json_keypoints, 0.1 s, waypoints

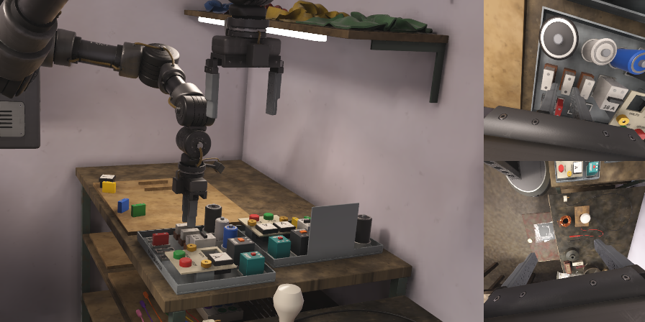R 461 -477 448, 0 0 -100, 97 26 0, 110. L 496 5 70, -1 0 -100, 13 -99 0, 27. Camera 128 -1478 628, 31 92 -25, 95 -30 7
{"right": {"points": [460.7, -477.5, 568.2, 398.3, -494.4, 448.1, 523.7, -460.5, 448.4]}, "left": {"points": [496.8, 4.4, 189.8, 498.7, -18.7, 69.8, 492.8, 27.7, 69.9]}}

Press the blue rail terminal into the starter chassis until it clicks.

{"right": {"points": [460.4, -476.8, 568.3, 398.0, -493.9, 448.1, 523.5, -459.9, 448.5]}, "left": {"points": [439.4, 108.9, 197.9, 449.6, 86.5, 77.8, 428.0, 131.3, 77.9]}}
